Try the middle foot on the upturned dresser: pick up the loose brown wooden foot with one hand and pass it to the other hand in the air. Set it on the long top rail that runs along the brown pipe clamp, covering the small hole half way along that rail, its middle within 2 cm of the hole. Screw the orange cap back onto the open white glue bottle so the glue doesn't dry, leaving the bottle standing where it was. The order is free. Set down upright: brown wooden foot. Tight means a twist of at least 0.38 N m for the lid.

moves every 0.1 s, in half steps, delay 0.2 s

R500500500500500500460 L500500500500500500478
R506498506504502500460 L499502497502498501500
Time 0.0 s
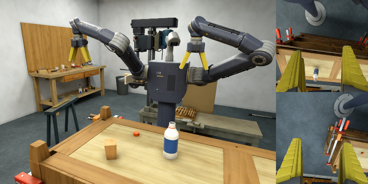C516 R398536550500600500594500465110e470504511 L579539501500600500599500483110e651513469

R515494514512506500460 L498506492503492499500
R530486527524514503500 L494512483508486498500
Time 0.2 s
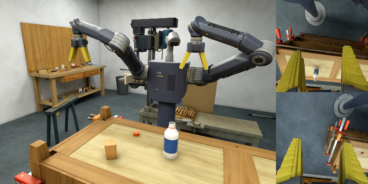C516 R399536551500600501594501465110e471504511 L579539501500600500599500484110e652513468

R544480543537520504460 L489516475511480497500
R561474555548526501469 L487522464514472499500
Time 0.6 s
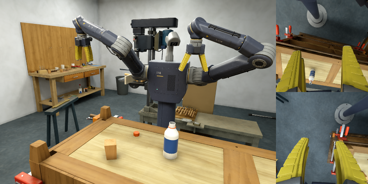C516 R406532557499598520589510456071e474509507 L577542497501600507600499495109e651516467

R583466564559538498500 L481534449520460502500
R587466561558542497500e505576473 L479534450520458505500
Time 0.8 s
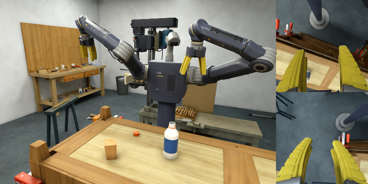C516 R414529564502592539583521449061e477515503 L576545492499599514600500509089e652521465

R593464555556544496500 L480534451519458507500
R600464548552548494500 L481532449518458509500
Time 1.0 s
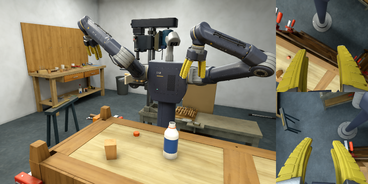C516 R425525573511579560573535441061e478527498 L573549486494597523596500527088e654529463

R604464544548554494500 L480532448517458510500
R610466531540558491500e471556494 L479532450517458510500
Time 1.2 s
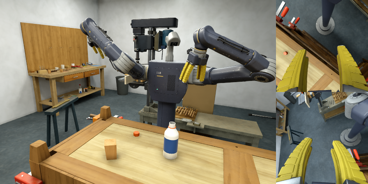C516 R435521578523566571563546438061e478535496 L571553480487595528591500542088e655536462

R616468516533562492500e469540500 L480534448518460513500
R621474500523566493500e465528505 L480534448517458515500
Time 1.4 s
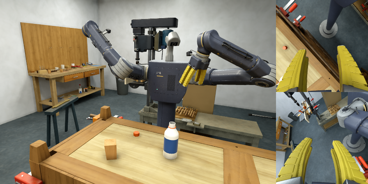C516 R444518581534558574554552434061e476538496 L569555476481593531585500552088e656539461

R623478485515570495500e463514508 L480534448514458515500
R624484464505570499500e466502510 L480532448513458517500
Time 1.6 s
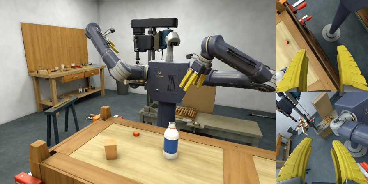C516 R460515582556548568536559428061e472543496 L566560469469589534574499568088e659549461

R621490446497570505500e468496511 L480532448512458519500
R615496431489566510500e457500514 L481532447510458518500
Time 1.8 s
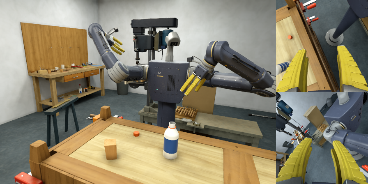C516 R473513579571547553518561423061e469544497 L564563464459585533562500578088e662555462

R606504419482560515500e410524530 L478532447509458520500
R593514406478552522500e370538550 L478532447509460520500
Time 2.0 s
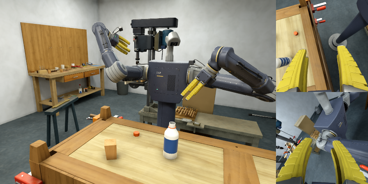C516 R482512574578550538501560420061e468544497 L563566459451582531553500585088e663558462

R579524398478544529500e381524555 L480532448507460520500
R568530394478534533500 L481532447504460521500
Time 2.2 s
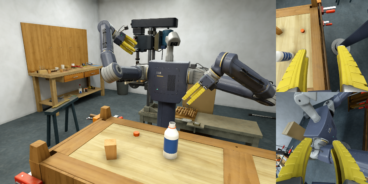C516 R496514562579560515477551417061e453548502 L560570452439576524536499593088e666567464

R560536387477524538500 L482532448503458523500
R545546382478514545500 L480532448503458523500
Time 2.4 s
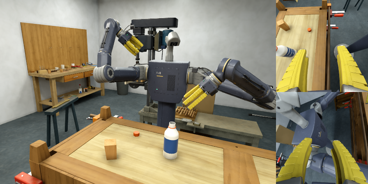C516 R502516554574567504464544418061e448548505 L558573448433572518526500597088e668570465

R534554381480504549500 L481532447501458522500
R521560382484494551500e458448543 L482532445498458522500
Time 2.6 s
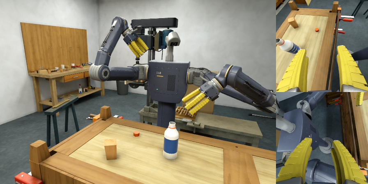C516 R508520542563578494453531417061e440547510 L556576442425566508510500599088e670575467

R511564383487484553500e476438537 L480534444497458521500
R500570386492474556500e489430531 L480534444494458522500
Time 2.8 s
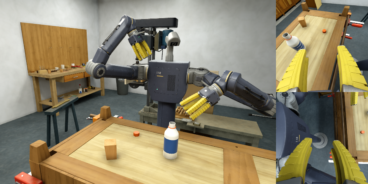C516 R512528527543590489449514415061e432540517 L554580435419558493491499600088e672583471

R492574388495468555500e503430523 L481532447492458521500e495560516
R485578393497462552500e515436514 L482532448492458521500
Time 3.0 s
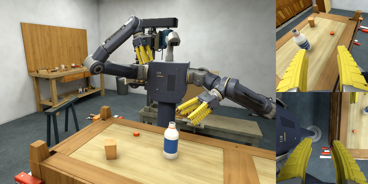C516 R512535515524596490456502410061e431532520 L551584429417552480476500597088e673589472

R479580394499456548500e524444503 L481530447490458520500
R475584397502450543500 L482528452490462517500
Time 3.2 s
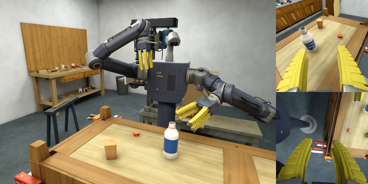C516 R511541506511599492465496406061e431529521 L550587425417547470466500594088e672592473

R474586399504446537500 L484524460489468514500
R475586401506442529500 L490518471491476511500
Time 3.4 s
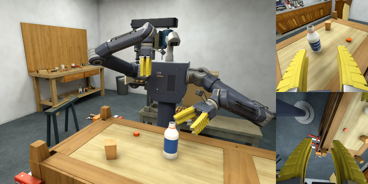C516 R509550495495600494483493402061e434523521 L548590419419540456452500588088e670598474

R474586403507440520500 L493512480493482508500
R476590404508438510500e510538476 L497506486
